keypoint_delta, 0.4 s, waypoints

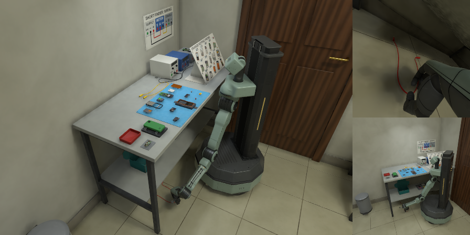R -25 1639 1146, 0 100 0, -44 0 90, 9, tips 22 36 128, 24 75 130, 8 53 89, -13 48 79. Base. Camera 1668, -1 59 81, 100 1 0

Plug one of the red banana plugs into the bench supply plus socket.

R500508500503500496498500504t500499501i500502501m500500501r500500501 B500500500
